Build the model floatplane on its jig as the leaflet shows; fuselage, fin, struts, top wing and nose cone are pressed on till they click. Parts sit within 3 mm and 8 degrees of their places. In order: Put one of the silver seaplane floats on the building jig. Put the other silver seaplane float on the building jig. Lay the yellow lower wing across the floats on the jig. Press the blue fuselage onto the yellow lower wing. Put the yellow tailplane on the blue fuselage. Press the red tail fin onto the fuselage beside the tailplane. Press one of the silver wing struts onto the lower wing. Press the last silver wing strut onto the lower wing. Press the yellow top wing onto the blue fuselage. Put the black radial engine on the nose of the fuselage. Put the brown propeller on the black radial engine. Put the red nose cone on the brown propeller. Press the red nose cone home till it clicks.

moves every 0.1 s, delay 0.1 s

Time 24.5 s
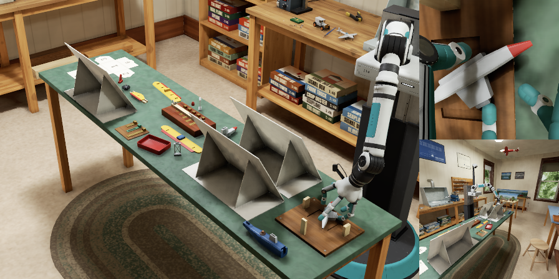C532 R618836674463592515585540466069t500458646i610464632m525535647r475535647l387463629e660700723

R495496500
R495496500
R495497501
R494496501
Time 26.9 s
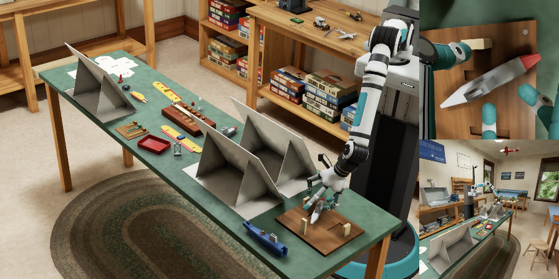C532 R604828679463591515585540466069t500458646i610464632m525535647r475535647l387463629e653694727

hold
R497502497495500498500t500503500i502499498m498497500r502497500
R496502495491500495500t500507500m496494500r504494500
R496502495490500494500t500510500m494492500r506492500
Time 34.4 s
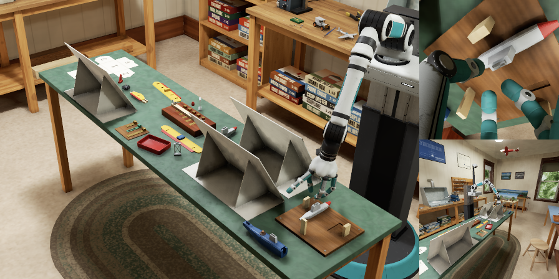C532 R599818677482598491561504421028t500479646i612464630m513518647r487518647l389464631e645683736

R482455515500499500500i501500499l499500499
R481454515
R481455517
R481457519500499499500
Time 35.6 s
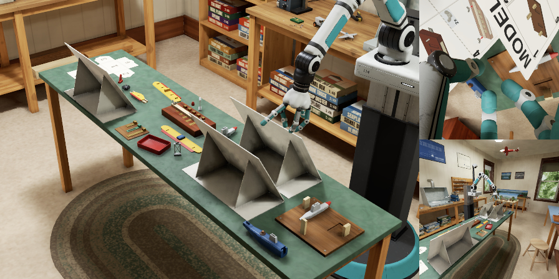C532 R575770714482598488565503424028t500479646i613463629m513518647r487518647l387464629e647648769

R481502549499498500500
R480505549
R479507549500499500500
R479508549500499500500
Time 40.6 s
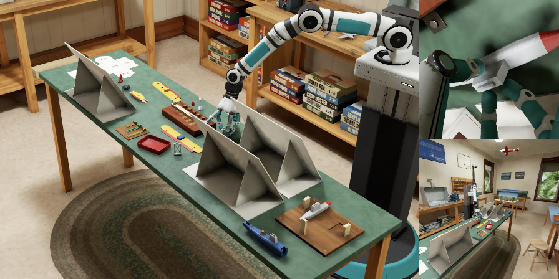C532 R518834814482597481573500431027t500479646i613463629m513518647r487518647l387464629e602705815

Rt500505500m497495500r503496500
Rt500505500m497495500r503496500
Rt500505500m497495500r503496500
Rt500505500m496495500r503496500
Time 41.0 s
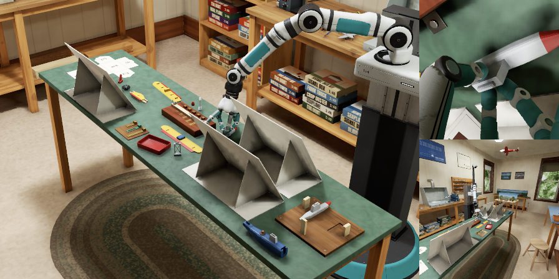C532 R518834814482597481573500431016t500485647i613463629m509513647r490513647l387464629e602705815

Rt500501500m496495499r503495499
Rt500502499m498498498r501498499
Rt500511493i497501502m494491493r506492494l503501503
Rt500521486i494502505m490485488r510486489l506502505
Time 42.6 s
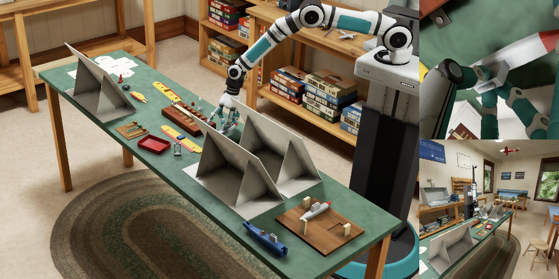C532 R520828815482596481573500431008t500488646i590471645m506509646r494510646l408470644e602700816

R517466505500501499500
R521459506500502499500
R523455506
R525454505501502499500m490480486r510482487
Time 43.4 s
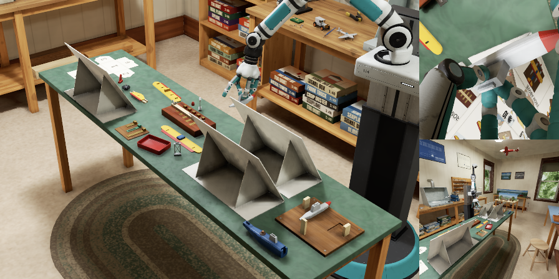C532 R539791819481597483568501427007t500488646i589471645m506509646r494509646l411471646e620663816

R526460476501502499500
R524465468500502499500
R522471461500502499500
R520477456500502499500m491480485r509481486
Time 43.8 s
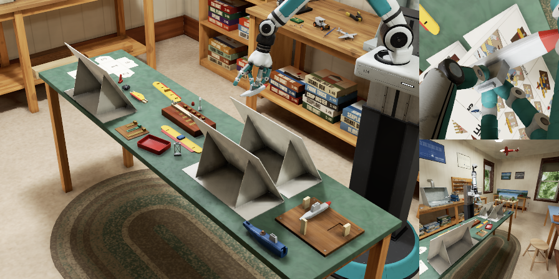C532 R551775808480597484565501424007t500488646i589471645m506509646r494509646l411471646e634648810

R520481453500502499500
R520485451
R519488450500501499500
R519491450
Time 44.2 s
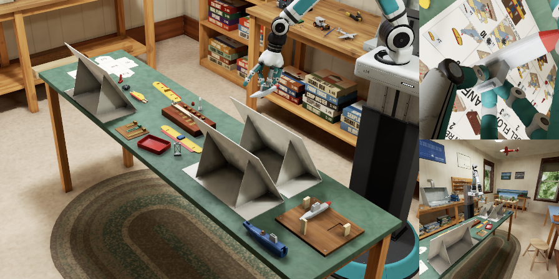C532 R560766788480597485563501423007t500487646i589471645m506509646r493509646l411471646e645640802

R519493449
R520495449500501500500
R519496449
R519498449
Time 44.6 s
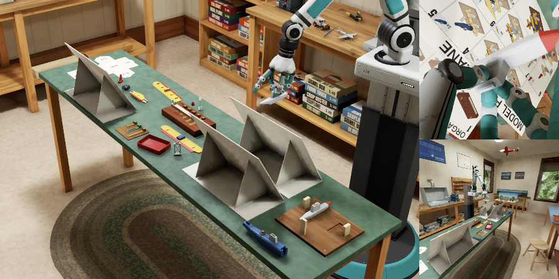C532 R569763766480597486562502422007t500487646i589471645m506509646r493509646l411471646e653637795

R518498449
R519499449m492480486r509481487
R519499449
R519501449
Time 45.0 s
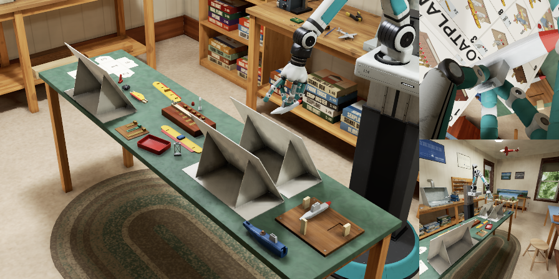C532 R578762744480597486562501422007t500487646i589471645m506509646r493509646l411471646e656637789

R518503449
R518505449
R519507449
R519509449
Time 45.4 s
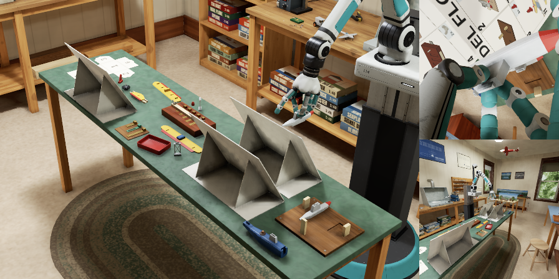C532 R586763722480597486562501422007t500487646i589471645m506509646r493509646l411471646e657638780

R519512450
R519516451
R518520453500500500500t500525482m493479486r508481486
R518523454
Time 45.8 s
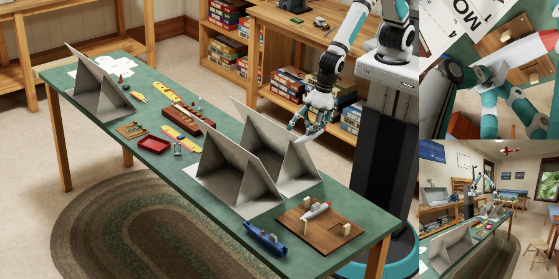C532 R595768701480597486562501422007t500487646i589471645m506509646r493509646l411471646e657643769

R517527456
R516531459
R516536461
R515539464
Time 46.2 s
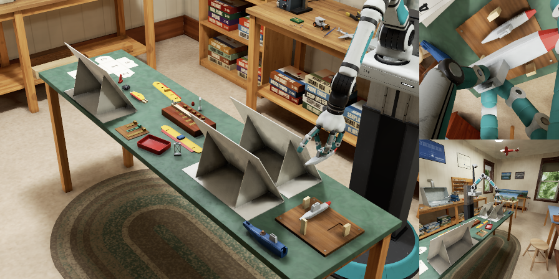C532 R603780682480597486562502422007t500487646i589471645m507509646r494509645l411471646e656652755

R514542468
R512544471r507481487
R512546471
R512545472
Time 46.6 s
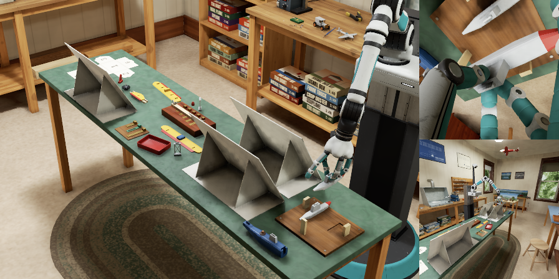C532 R610798669480597486562501422007t500487646i589471645m507509646r493509645l411471646e655666741

R511543474
R510539477
R508534481
R505528486
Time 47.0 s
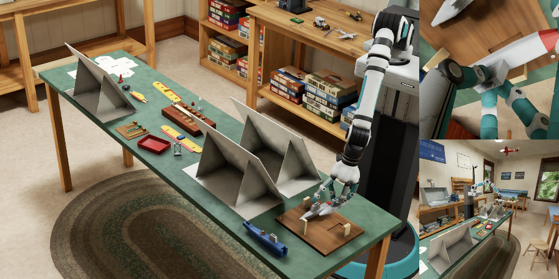C532 R615816658480597486562501422007t500487646i589471645m507509646r493509645l411471646e655682731

R502523491
R501521495
R500522497
R499518499
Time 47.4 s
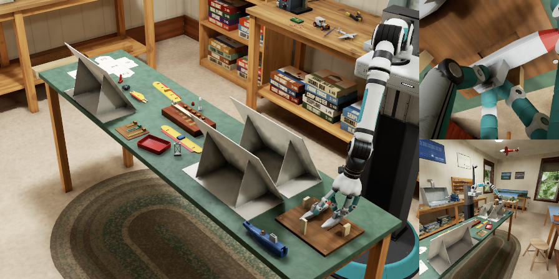C532 R617826655480597486562501422007t500487646i589471645m507509646r493509645l411471646e655692727

R498509499
Rm494479486r506480487
hold
R498502500
hold
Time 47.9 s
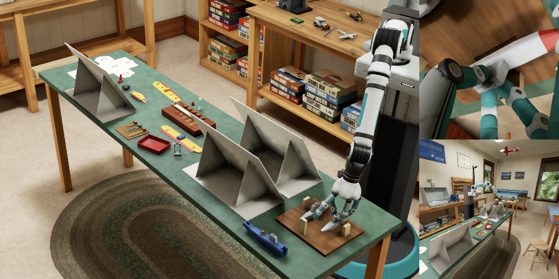C532 R617829654480597485562501422007t500487646i589471645m507509646r493509645l411471646e655695726

hold
R498502500
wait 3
R498503499500501500500
R498505499500502500500
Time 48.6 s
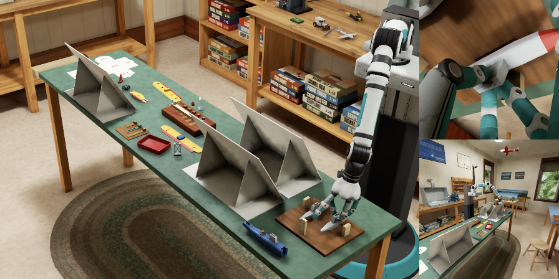C532 R617829655480597485562501422007t500487646i589471645m507509646r493509645l411471646e655695726

R499506499
R499506499
R499506499
R498506499t500526481m495479487r505481488
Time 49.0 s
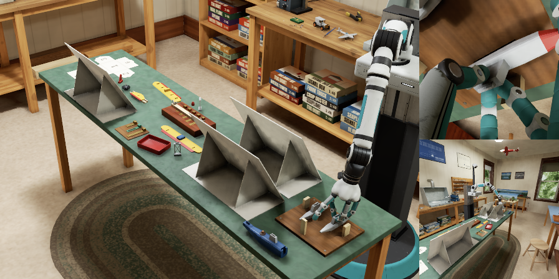C532 R617831655480597486561501421007t500487646i589471645m507509646r493509645l411471646e655697725

R498506499
R498506500
R499505500
hold
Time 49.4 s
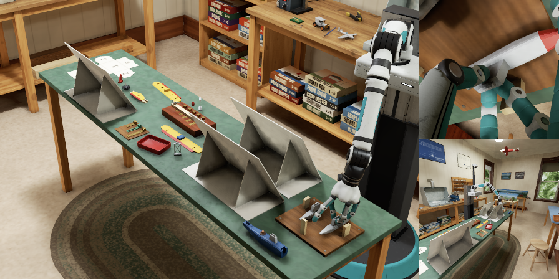C532 R617833655480597486561501421007t500487646i589471645m507509646r493509646l411471646e655698725

hold
Rt500514491m496490494r503490494
R498502499t500500501m500499500r500499500
Rt500499500m501500500r500501500
R498501499m501500500
Rt500500499m501500500r499500500
R498501499t500500499m501501499r499501499
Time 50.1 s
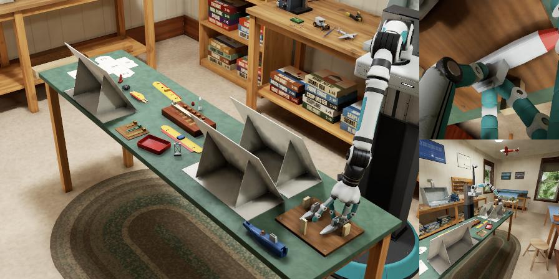C532 R617833655480597486561501421012t500485647i589471645m508510647r493511646l411471646e655698725

R498500499t500496499i502500499m503504499r496504499l498500499
R499498499t500493499i512496494m506508499r494507500l487496493
R499491500t500493500i513496492m505507500r495506501l485495491
R498484500t500497501i515495490m503504501l486495491
R498482500t500500501i512496491r499501501l489496492
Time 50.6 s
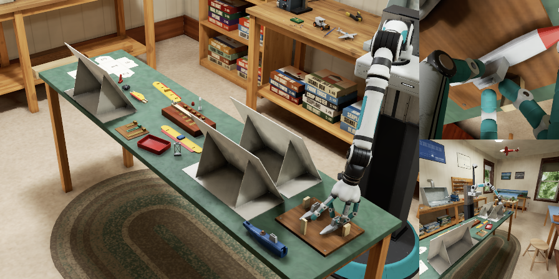C532 R617831655480597486561501421025t500478646i598468641m512516645r488516646l402468640e655697726

R498484503500501499500i509497493l490497492
R496483510i507498495
R494481519
R492477528i502499498l498500498
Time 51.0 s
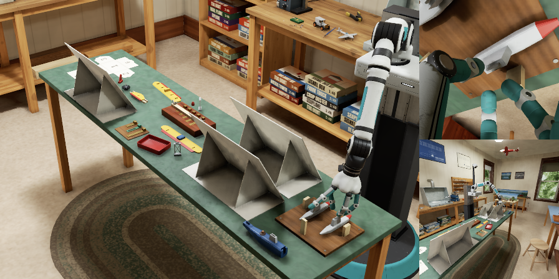C532 R616822657480597485560500420028t500478647i610464631m513518646r487517647l389464631e655689728

R491473535501500499500
R491472540i502499498l498499498
R490472542501500499500l497499497
R489472543501500498500
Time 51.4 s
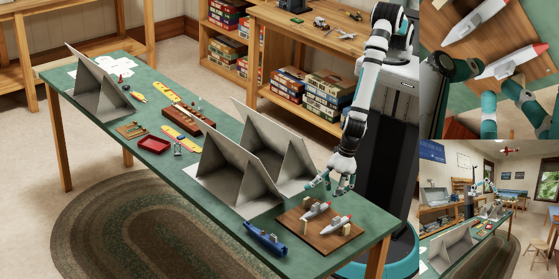C532 R613810672480597486560500420028t500478647i611464631m513518646r487517647l390464632e654673737

R488472543i501500499
R487474544502501499500
R486477544502501498500
R484479545
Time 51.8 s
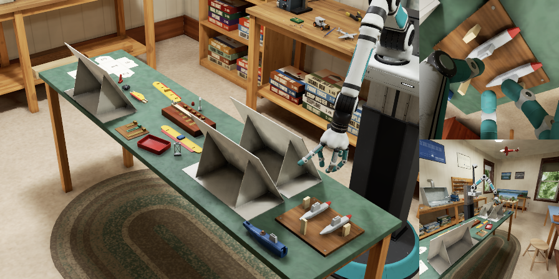C532 R609798691482597486560500420028t500478647i613463629m513518646r487517647l389464631e653658750

R483480545502501498500
R481482545
R480484545502500498500
R479486546502500498500
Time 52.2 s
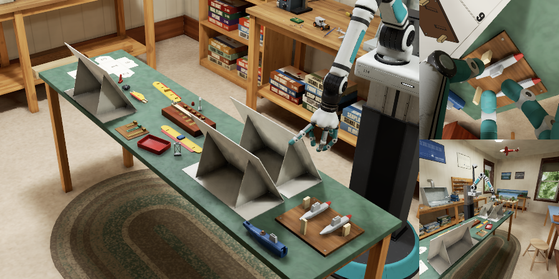C532 R602788711484598488559500419028t500478647i613463629m513518646r487517647l389464631e652648764

R478487546502501498500
R477489546502501498500
R476490545502501498500
R478492541502501498500
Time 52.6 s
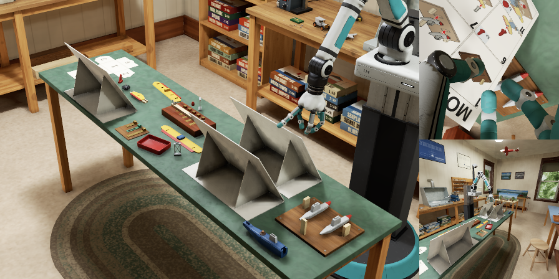C532 R593782732487599490559500419028t500478647i613463629m513518646r487517647l389464631e651643775

R480494536
R483496529501501499500
R487497522
R492499512501500499500
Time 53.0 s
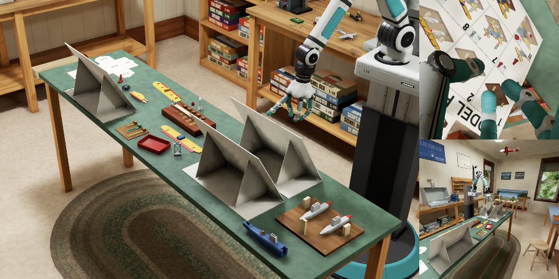C532 R585778748489599491558499418028t500478647i613463629m513518646r487517647l389464631e649641783

hold
hold
hold
hold
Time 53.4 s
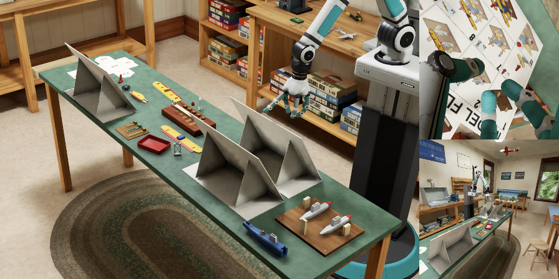C532 R583778751490599492558499418028t500478647i613463629m513518646r487517647l389464631e648641785

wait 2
R499501498
hold
R499501499
hold
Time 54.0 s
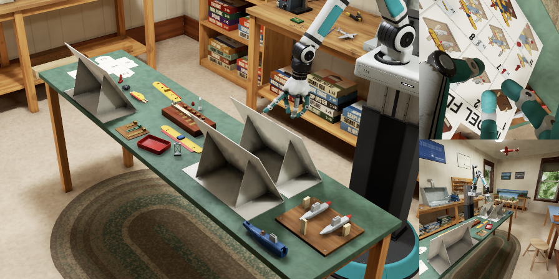C532 R583777751490599492558500418028t500478647i613463629m513518646r487517647l389464631e648641785

hold
B500498500
B500493500
B500485500
R498502500 B499476500
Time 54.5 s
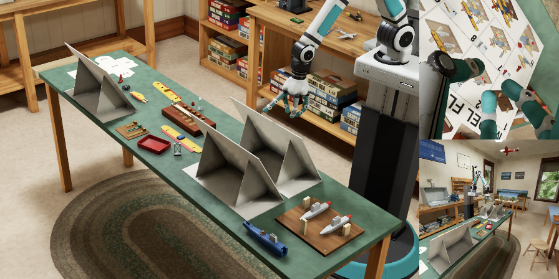C532 R582777752490599492558500418028t500478647i613463629m513518646r487517647l389464631e648641785

B499468500
B499461500
B499454500
B499448500
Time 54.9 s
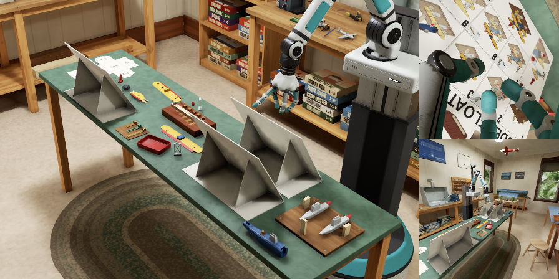C532 R571777763490599492558500418028t500478647i613463629m513518646r487517647l389464631e638641794

B499444500
B498440500
B498436499
B498433499
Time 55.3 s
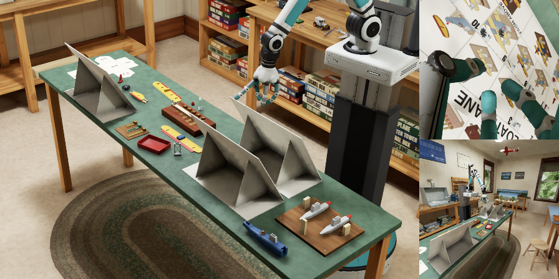C532 R553777780490599492558500418028t500478647i613463629m513518646r487517647l389464631e621641811

B499432500
B499433500
B498434500
B498435500
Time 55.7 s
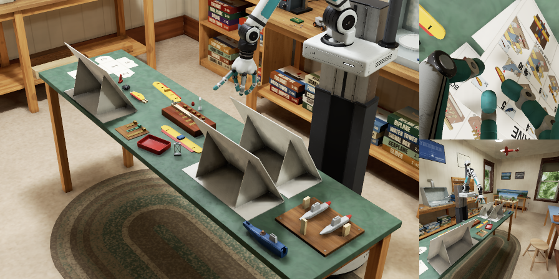C532 R532777801490599492557499418028t500478647i613463629m513518646r487517647l389464631e600641832

B499438500
B499442500
B499447500
B499452500
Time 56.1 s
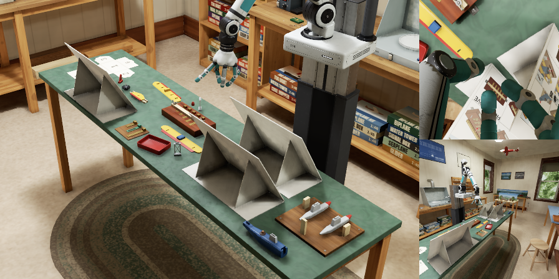C532 R513778819490599492557499418028t500478647i613463629m513518646r487517647l389464631e580641850

B499458499
B499465499
B499473500
B499481500
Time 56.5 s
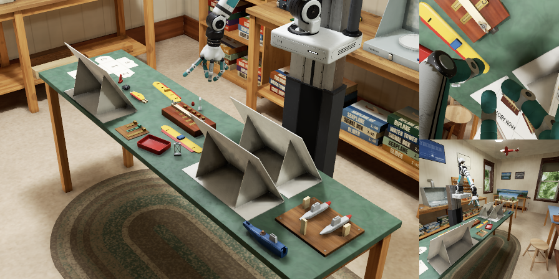C532 R500778832490599492557499418028t500478647i613463629m513518646r487517647l389464631e567641864

B499489500
hold
hold
hold
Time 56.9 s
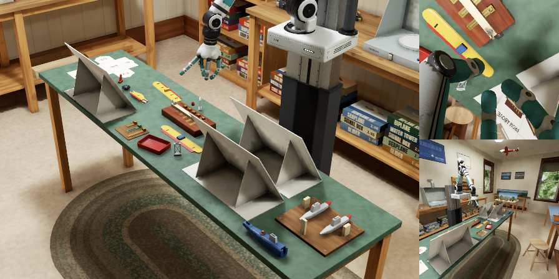C532 R498777834490599492557499418028t500478647i613463629m513518646r487517647l389464631e563641868

hold
hold
R492507510
R483513522501500499500
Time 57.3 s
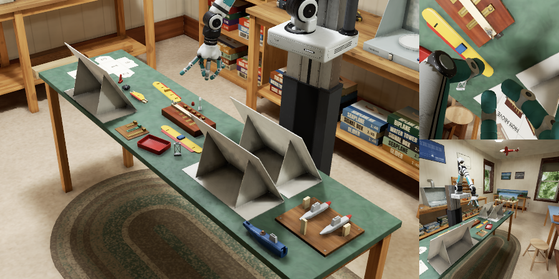C532 R498778835490599492557500418028t500478647i613463629m513518646r487517647l389464631e563641868

R476518532
R473520537501501499500
R472522540501501499500
R471523541501501499500
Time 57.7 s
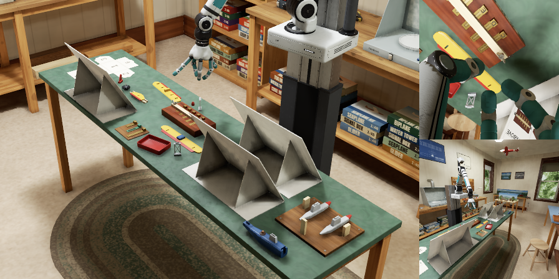C532 R488785849492599493557499418028t500478647i613463629m513518646r487517647l389464631e555646871

R471523542501501499500
R471522542502500499500
R471522542502500498500
R472523542502501498500
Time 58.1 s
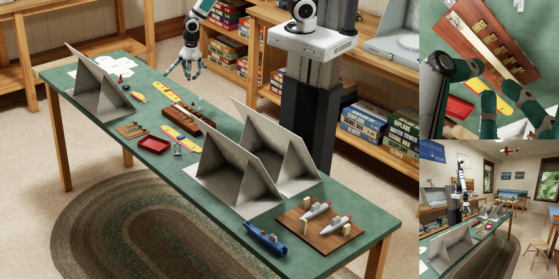C532 R475794868494600495557499418028t500478647i613463629m513518646r487517647l389464631e543654878

R472523542
R472522541502501499500
R473522542
R473523542502500499500
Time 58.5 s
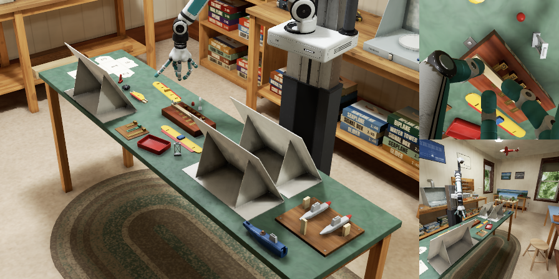C532 R463804887497600497555499417028t500478647i613463629m513518646r487517647l389464631e532665886

R473523543502500499500
R474523542502501499500
R475523542
R476523542501500500500
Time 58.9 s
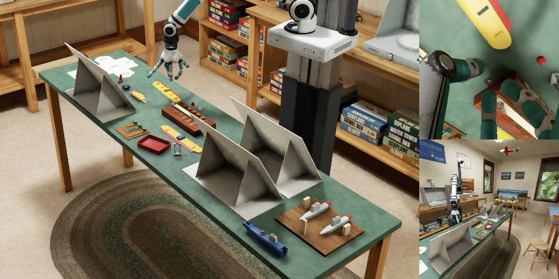C532 R452813906499600499555499416028t500478647i613463629m513518646r487517647l389464631e524679896

R479521538501500500500
R482519532501501500500
R485516525
R489514519501500500500
